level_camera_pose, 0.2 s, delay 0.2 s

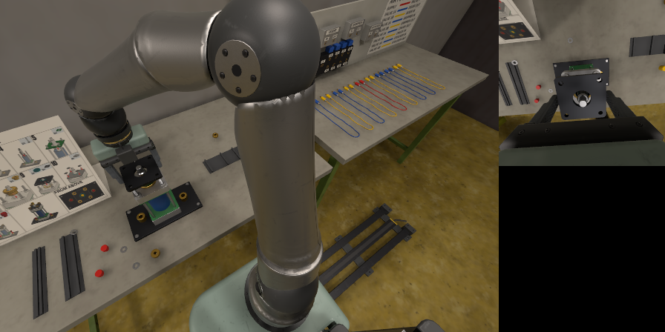R -290 455 351, 0 100 1, 84 0 54, 90. Base. Camera 678, 0 78 63, 100 0 0
R428614338500600501584500554090 B500500500

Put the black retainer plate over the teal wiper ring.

R427615338500600501584500554079
